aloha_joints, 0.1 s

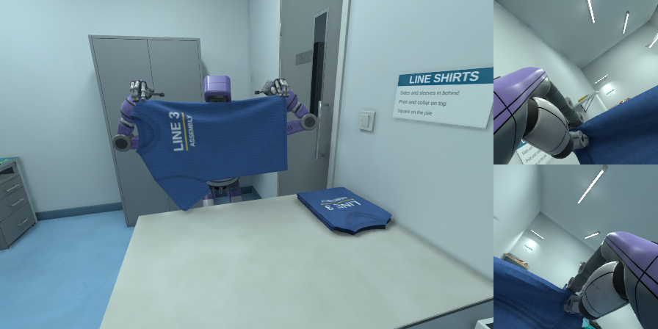R joints 149 95 -29 128 -86 84 -145, 310 -338 1308, 79 3 -62, 62 3 79, 0, tips 15 37 125, 22 52 126, 1 53 127, -12 47 122. L joints 162 75 -28 135 89 -109 53, 281 281 1308, 79 4 -62, -62 -2 -79, 0, tips 16 -37 124, 22 -52 126, 4 -52 125, -12 -47 122. Torso joints 313. Base. Camera 1383 -113 1334, -94 19 -30, 20 98 -2
[2.829, 1.308, -0.485, 2.357, 1.549, -1.902, 0.921, 0.00, 0.016, -0.037, 0.124, 0.022, -0.052, 0.126, 0.004, -0.052, 0.125, -0.012, -0.047, 0.122, 2.595, 1.654, -0.507, 2.229, -1.508, 1.460, -2.528, 0.00, 0.015, 0.037, 0.125, 0.022, 0.052, 0.126, 0.001, 0.053, 0.127, -0.012, 0.047, 0.122, 0.313, 0.000, 0.000, 0.000]

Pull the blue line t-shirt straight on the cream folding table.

[2.816, 1.351, -0.458, 2.396, 1.593, -1.886, 0.938, 0.00, 0.020, -0.075, 0.104, 0.018, -0.027, 0.114, 0.005, -0.040, 0.119, -0.012, -0.048, 0.122, 2.600, 1.734, -0.531, 2.267, -1.464, 1.403, -2.535, 0.00, 0.020, 0.079, 0.103, 0.018, 0.026, 0.113, 0.005, 0.039, 0.119, -0.012, 0.048, 0.122, 0.313, 0.000, 0.000, 0.000]
